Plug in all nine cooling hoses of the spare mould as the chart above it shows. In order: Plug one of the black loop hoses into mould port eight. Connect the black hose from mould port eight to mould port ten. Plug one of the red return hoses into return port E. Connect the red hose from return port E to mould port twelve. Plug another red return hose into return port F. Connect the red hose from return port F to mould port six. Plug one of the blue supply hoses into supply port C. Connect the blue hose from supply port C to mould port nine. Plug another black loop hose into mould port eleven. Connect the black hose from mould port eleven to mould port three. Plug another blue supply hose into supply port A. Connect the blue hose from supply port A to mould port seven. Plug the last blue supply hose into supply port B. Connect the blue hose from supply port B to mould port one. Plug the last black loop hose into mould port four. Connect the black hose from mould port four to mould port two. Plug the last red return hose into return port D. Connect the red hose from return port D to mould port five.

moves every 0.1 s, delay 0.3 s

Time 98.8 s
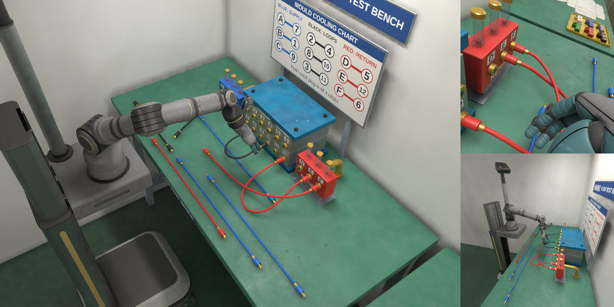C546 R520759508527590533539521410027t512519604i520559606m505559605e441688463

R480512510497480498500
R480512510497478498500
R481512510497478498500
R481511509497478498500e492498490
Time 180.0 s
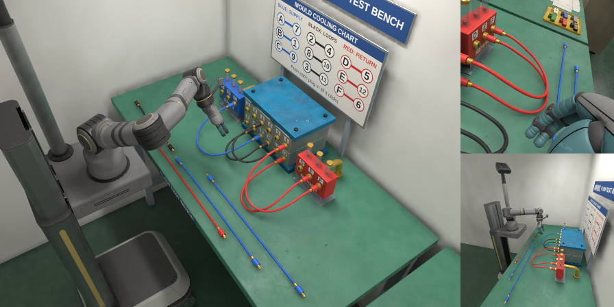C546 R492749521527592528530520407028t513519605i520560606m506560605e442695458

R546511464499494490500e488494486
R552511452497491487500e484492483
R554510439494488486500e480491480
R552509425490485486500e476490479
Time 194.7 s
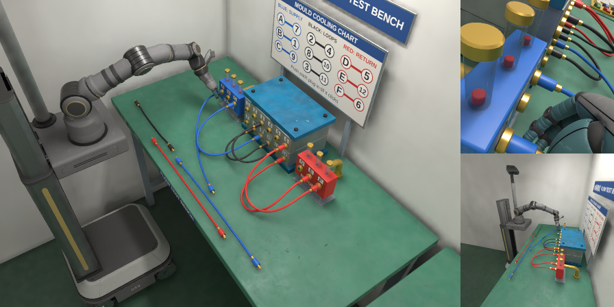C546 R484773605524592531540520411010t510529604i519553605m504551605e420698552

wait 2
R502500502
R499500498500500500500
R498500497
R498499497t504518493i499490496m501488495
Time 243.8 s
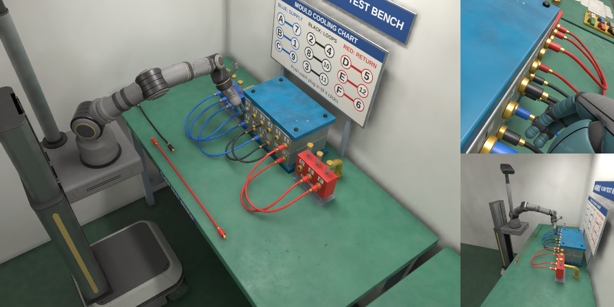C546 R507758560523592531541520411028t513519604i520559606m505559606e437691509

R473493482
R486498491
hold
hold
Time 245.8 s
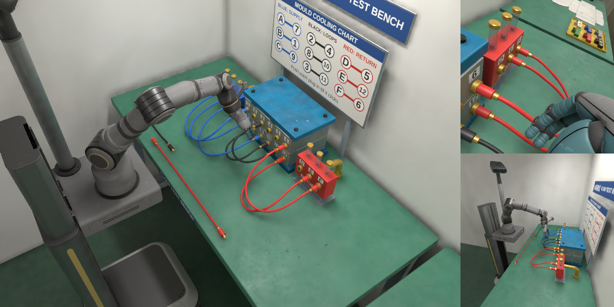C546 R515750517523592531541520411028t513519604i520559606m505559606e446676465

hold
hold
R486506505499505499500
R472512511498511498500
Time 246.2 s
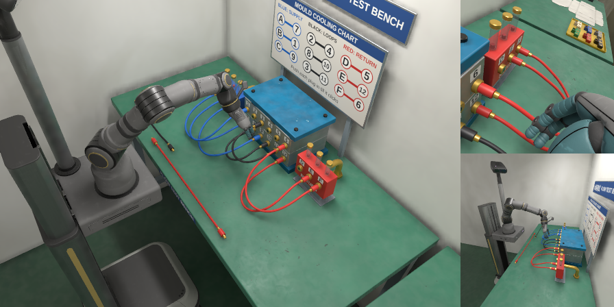C546 R514750517523592531541520411028t513519604i520559606m505559606e446676465

R460517516497517498500
R457519518496521498500
R456520518495522498500
R457519518495522498500
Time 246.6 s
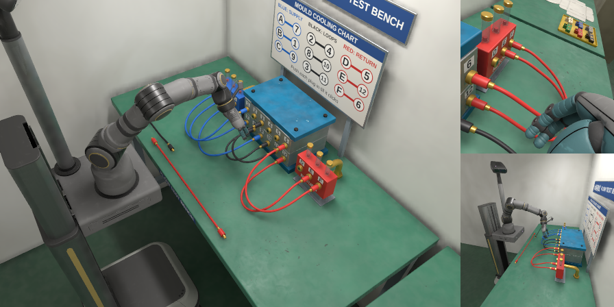C546 R508752519527592528534518408028t513519604i520559606m505559606e446676467

R459518517495522498500
R460517517495523499500
R461517517495523499500
R461517517494522499500
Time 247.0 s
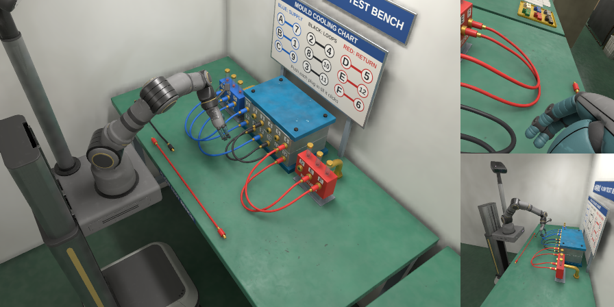C546 R493759526535592514508512401028t513519604i520559606m505559606e448678478

R461516517494522500500
R461516517495522500500
R461515517495522501500
R461515517495522501500e501525526
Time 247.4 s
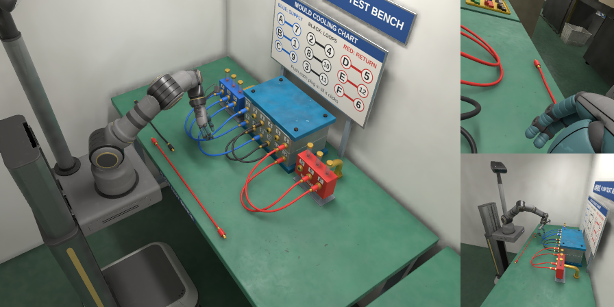C546 R478766532539592498480506402028t513519604i520559606m505559606e450684490

R461514517495522501500e500525524
R461514517495523501500
R460515517495523502500
R460516517496522503500
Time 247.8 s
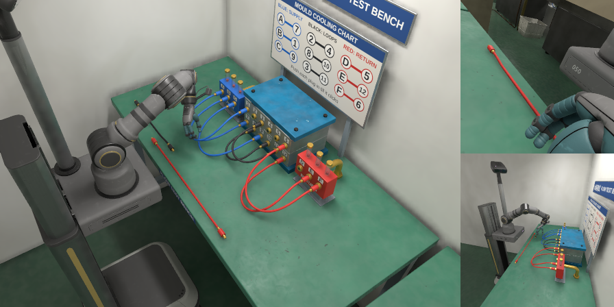C546 R464771538535592481453500411028t513519604i520559606m505559606e451693500

R459520517496522503500
R458523517496522503500
R462525516497519503500
R468523513498515502500
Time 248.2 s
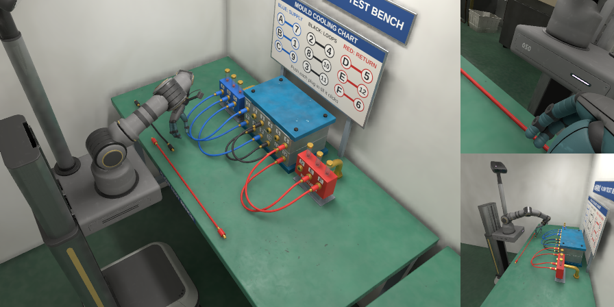C546 R449777544526591467431493428028t513519604i520559606m505559606e450702509

R481515508499509502500
R492507503500505501500
hold
hold
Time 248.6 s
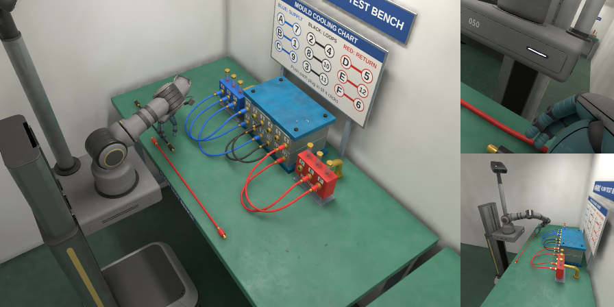C546 R435785549515590458417488446028t513519604i520559606m505559606e448711515

R500499499
hold
R501501498
R502509494502498501500
R503517489503497502500
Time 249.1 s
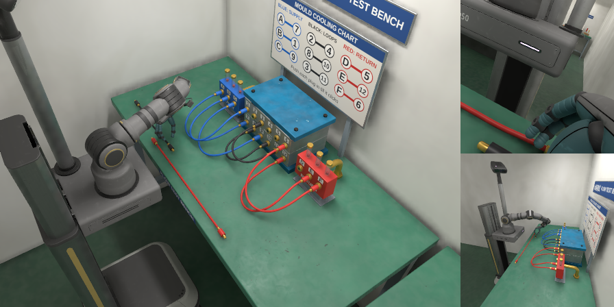C546 R434786549513590458415488448028t513519604i520559606m505559606e447712516

R503521487503497502500
R503519489
R502512493
hold
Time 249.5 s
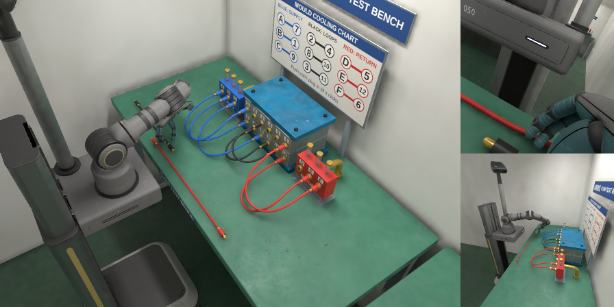C546 R435790547513591460417488446028t513519604i520559606m505559606e448713515

R501502498
Rt500503500i500496500m500496500
Rt500509500i500494500m500494500
Rt500510500i500494499
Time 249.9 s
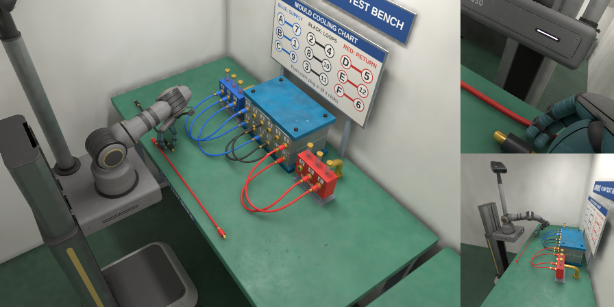C546 R435794545513591461417488445027t513519604i520559606m505559606e450714514

Rt499504500i500494499m500494499
Rt499501500i500494500m500494500
Rt499505498i500497499m500497498
Rt500513496i499494498m500497498
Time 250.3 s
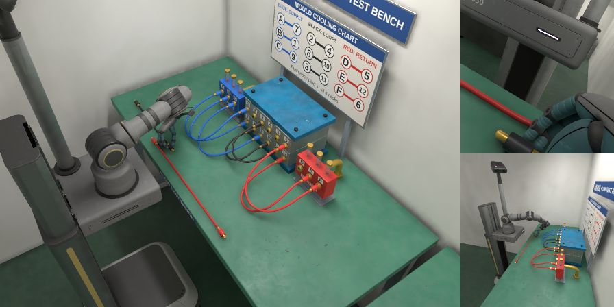C546 R435794545513591461417488445017t514525605i520554606m505555606e450714514

Rt501519493i498492497m499495497
Ri498491497
Ri498490497m499493498
hold
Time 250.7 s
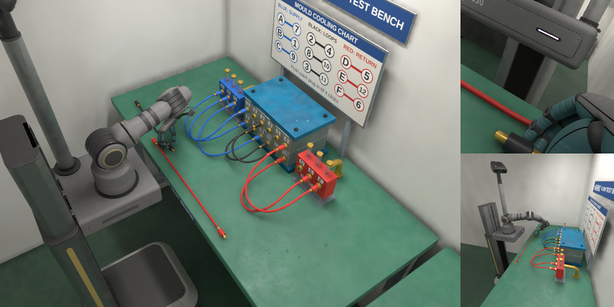C546 R435794545513591461417488445012t514527604i520553605m506551604e450714514

hold
R500491500
R501481498500498500500
R507472494501495499500t501514496i499491497m500495498
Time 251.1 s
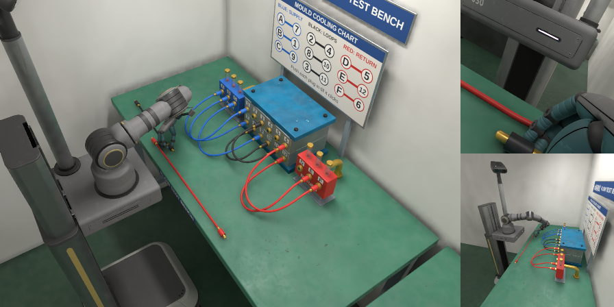C546 R435794545512591461417488445011t513528604i519553605m505551605e450714514

R514469487501492499500t501511496i500492497m501496498
R525472478502489498500
R534478470502487498500
R541483464502485498500
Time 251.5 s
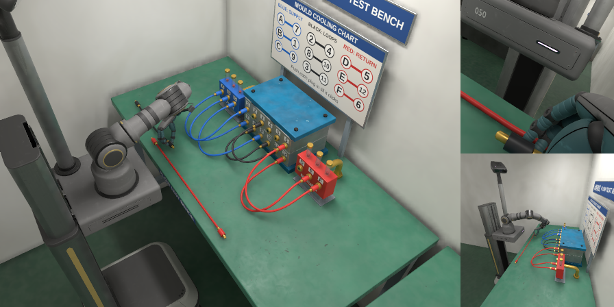C546 R437788544515592462419489442011t513528604i519553605m505551605e450710512

R545487460502483498500t502514496
R546488459503482497500t502516495i498492498m499495498e507475465
R547489458503482497500t503517494i498491497m499494497
R547489458503482498500i498490497
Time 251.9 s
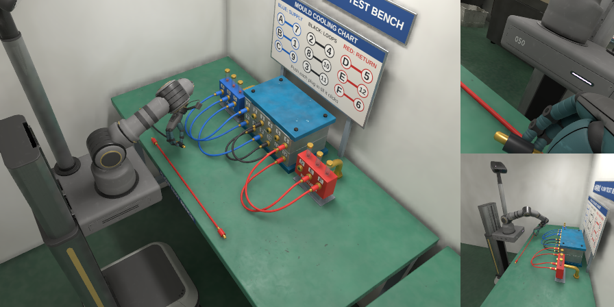C546 R449780533522592468430493429011t513528604i521552605m506551605e453700504

R548489458503483498500
R548489458504483498500
R548489458504482498500
R547489458503482499500
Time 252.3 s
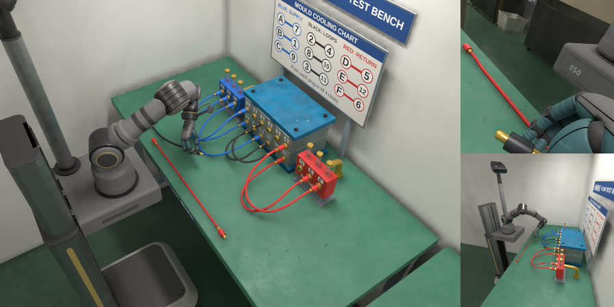C546 R466776519531593478447498415011t514528604i520553605m505551605e454691491

R547489458503482499500e489482465
R547489459504482499500
R548488461504482499500
R548486469504481499500
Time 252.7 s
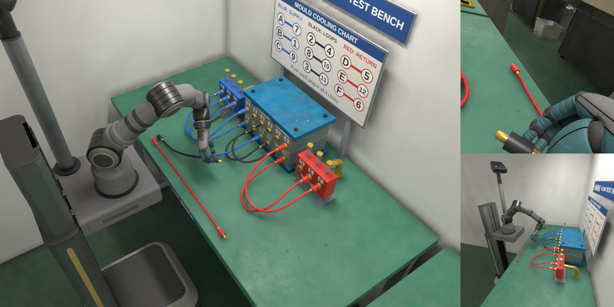C546 R483772504536593490467503406011t514528604i520553605m505551605e451682478

R546485481505479500500
R542482501505479500500
R536481521505479500500
R528480539505480500500
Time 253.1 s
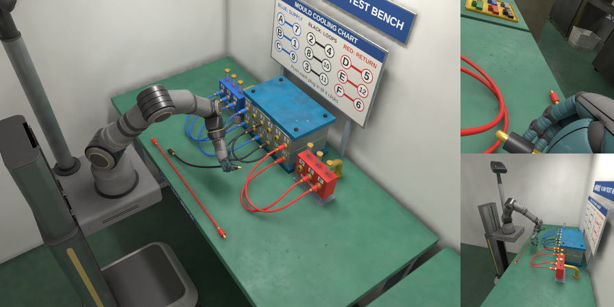C546 R501768491537593504490508401011t514528604i520553605m505551605e447677467

R522481550505481500500
R518484553504482501500e512511511
R517488552504484501500e514514512
R516494546503486501500
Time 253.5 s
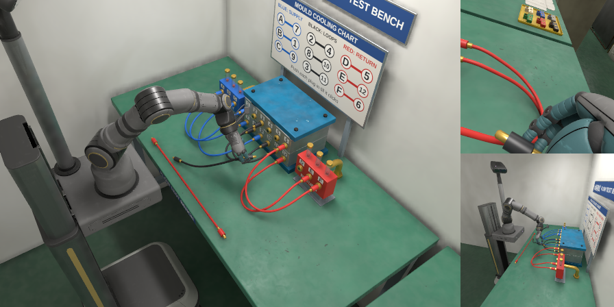C546 R513761499534592519516514402011t514528604i520553605m505551605e446676464

R516501541503488501500
R514510533502490501500
R513516526502493500500i498489496m500495498
R511517518502495500500
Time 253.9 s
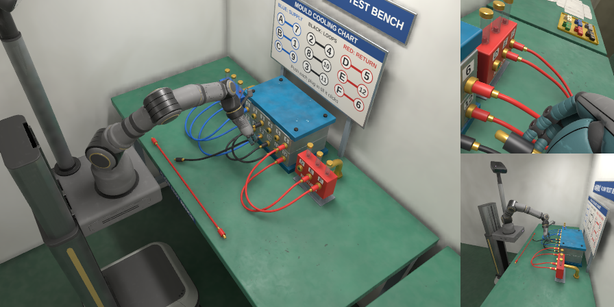C546 R519758518528592528534518408011t514528604i520553605m505551605e451681469

R508514513
R505509507501498500500t502514495i498490497m500496499
R502504503t501511496i499491497m500497499
R500501501
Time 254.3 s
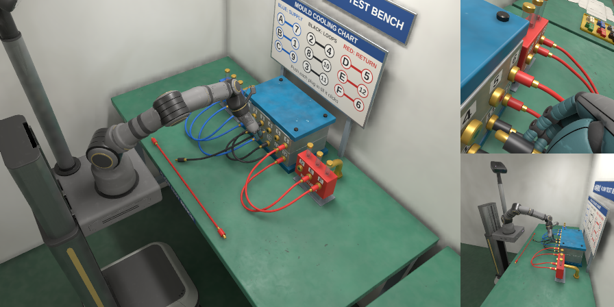C546 R523763527524591533542521411011t514528604i520553605m506551605e456687474

hold
hold
R503499501498499503500
R506499502496498505500
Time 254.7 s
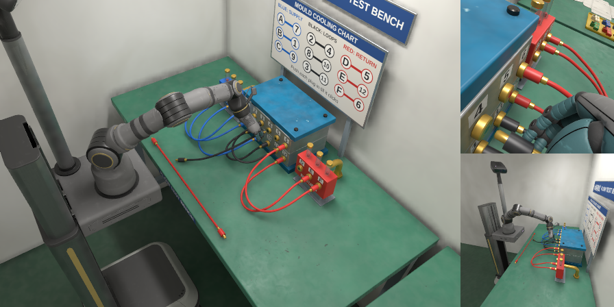C546 R524765529524591533543521412011t514528604i520553605m506551605e457689475

R507499503497498505500
R506500503
R505499503
R505500503
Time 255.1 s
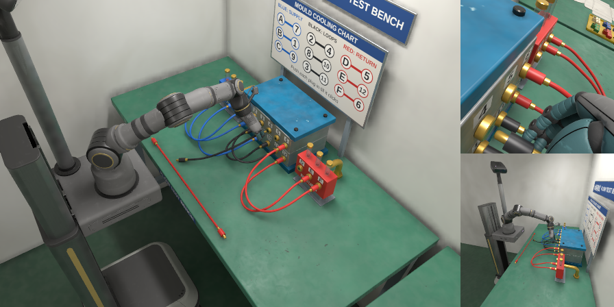C546 R525765529521593532543520412011t513528604i520552605m506551605e458691476

R504500502500501500500
Rt503513496i498491497
R501499501
Rt504514495i498490497m499495498
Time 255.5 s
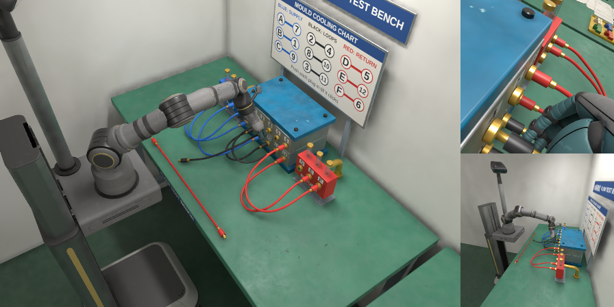C546 R527765530518593531543520412011t513528604i520552605m506551605e459693478

Rt504516494i498489496
Rt504520492i498487495m499493497
R502500502t504524490i498486494m500491496
R504500503t505524489i498485494
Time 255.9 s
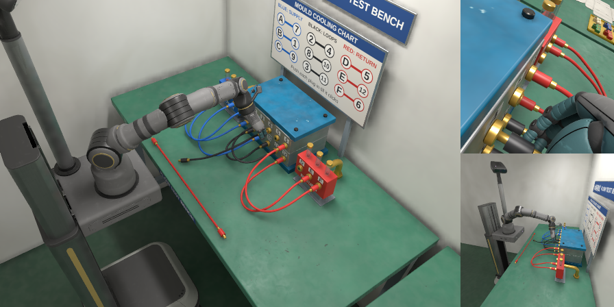C546 R527765530518593531543520412011t513528604i520552605m505551605e459694479

R505500504500501500500t505525489m500490496
R507500505
R507500506500501500500
R508500507500501499500
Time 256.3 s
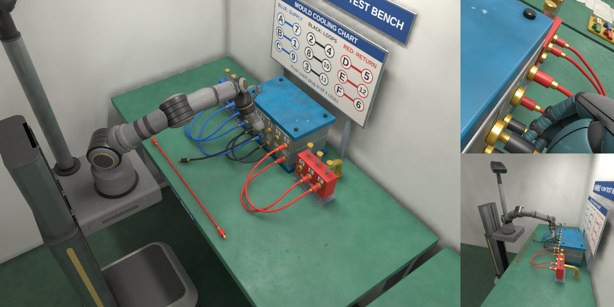C546 R527765531518593530543520412010t513529604i520552605m506551605e459694479

R508500508500501499500
R509500509501501499500t503524489i498487495m499488494
R510501509
R508501509
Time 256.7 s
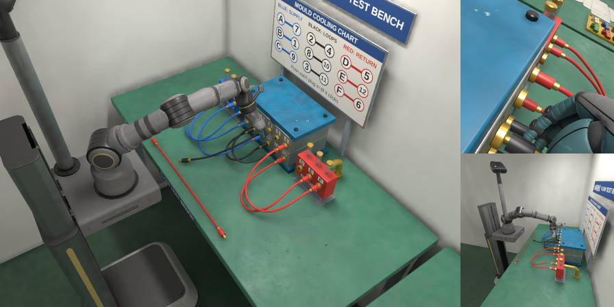C546 R529765531519594529541520411010t512529604i520552605m505551605e459696481

R506500508501500499500
hold
hold
R502500503
